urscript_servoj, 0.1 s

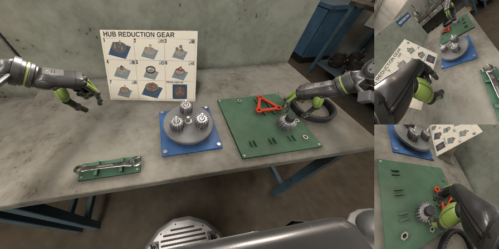R joints 58 87 -56 86 117 -67 -53, 429 -477 85, 0 0 -100, 69 72 0, 42, tips 15 18 124, 24 75 125, 6 76 125, -10 40 66, -22 39 60. L joints 61 55 -37 97 103 -81 -33, 481 223 172, 6 -16 -98, -35 92 -17, 17, tips 15 -24 124, 15 -69 125, 6 -44 75, -10 -40 66, -22 -39 60. Torso joints 355. Base. Head -9 50. Camera 98 -13 490, 63 -10 -77, -16 -99 0
servoj([1.0046, 1.5162, -0.9782, 1.4975, 2.0461, -1.1764, -0.9270]) # right
rq_move(143) # right
set_thumb([0.015, 0.018, 0.124]) # right
set_index([0.024, 0.075, 0.125]) # right
set_middle([0.006, 0.076, 0.125]) # right
set_ring([-0.010, 0.040, 0.066]) # right
set_little([-0.022, 0.039, 0.060]) # right
servoj([1.0697, 0.9602, -0.6424, 1.6976, 1.8021, -1.4129, -0.5807]) # left
rq_move(209) # left
set_thumb([0.015, -0.024, 0.124]) # left
set_index([0.015, -0.069, 0.125]) # left
set_middle([0.006, -0.044, 0.075]) # left
set_ring([-0.010, -0.040, 0.066]) # left
set_little([-0.022, -0.039, 0.060]) # left
set_torso([0.355])
set_base([0.000, 0.000, 0.0000])
set_head([-0.1569, 0.8742])

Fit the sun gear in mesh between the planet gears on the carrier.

servoj([0.9841, 1.5144, -0.9894, 1.4931, 2.0542, -1.1502, -0.9453]) # right
set_middle([0.006, 0.075, 0.125]) # right
set_ring([-0.010, 0.040, 0.067]) # right
set_little([-0.021, 0.039, 0.060]) # right
servoj([1.0700, 0.9597, -0.6427, 1.6967, 1.8017, -1.4131, -0.5808]) # left
set_middle([0.006, -0.044, 0.074]) # left
set_little([-0.021, -0.039, 0.059]) # left
set_base([0.000, 0.000, -0.0001])
